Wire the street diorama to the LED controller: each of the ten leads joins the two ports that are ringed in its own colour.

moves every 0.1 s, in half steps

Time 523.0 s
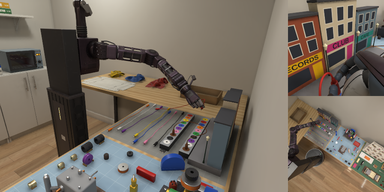C521 R584597470571570497498498400002t515529591i515549592m506537553r491536547l482536543e512542543

R524564499499516476500t501512493i503487492
R514558498498510486500t500508496i502492495m500501499
R506546500498504494500
R502532502
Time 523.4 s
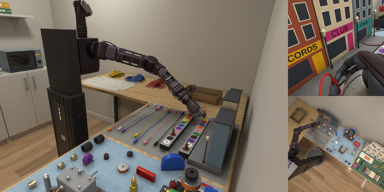C521 R588608469577563491491497400002t515529591i516549592m506538552r491536547l482536543e512552537

R500520500
hold
R498502500
hold
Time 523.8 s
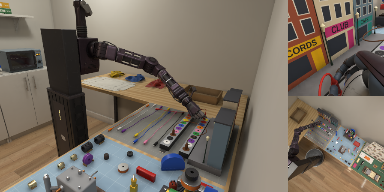C521 R589611469577563491491497400002t514529591i516549592m506538552r491536547l482536543e511553535

hold
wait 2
R496498500
R494498500
hold
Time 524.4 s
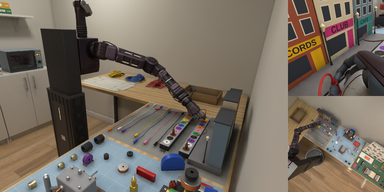C521 R588611469577563491491497400002t514529591i516549592m506538552r491536547l482536543e511553535

hold
hold
R498502500508500498500
R500504500514500498500
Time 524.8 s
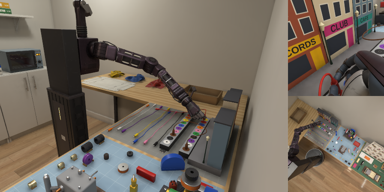C521 R588611469577563494491501400002t514529591i516549592m506538552r491536547l482536543e511553535

R500506500512500498500
R498504500
R496504500
R496502502
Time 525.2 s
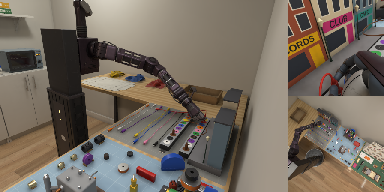C521 R589613469578563496491504400002t514529591i516549592m506538552r491536547l482536543e512553533

R496504502
R498504500
R498504500t502508496
R496504500t502509496i501491495
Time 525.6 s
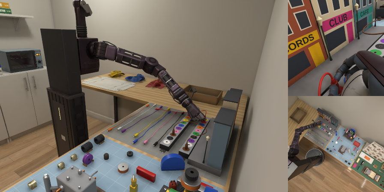C521 R589613469578563496491504400002t515529590i516549592m506538552r491536547l482536543e512553533

Rt502510495i501489494
R498502502t501512494i501488493
Rt501514493i502487492
Rt501515491i502485490
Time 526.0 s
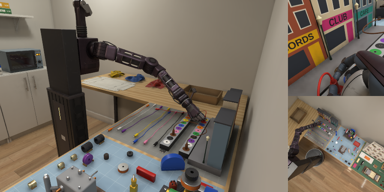C521 R589614469578563496491504400002t516529590i517548592m506538552r491536547l482536543e512554532

Rt502517490i501484489
hold
hold
hold
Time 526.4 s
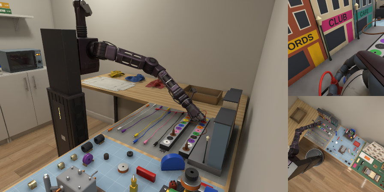C521 R588614469578563496491504400002t516529591i515548592m506538552r491536547l482536543e512554532

hold
hold
hold
hold
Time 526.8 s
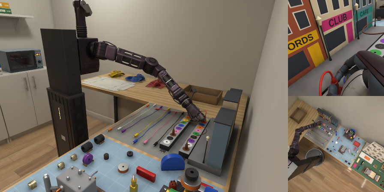C521 R588614469578563496491504400002t517529591i515548592m506538552r491536547l482536543e512554532

hold
hold
R498502502
R498504502
R498504504
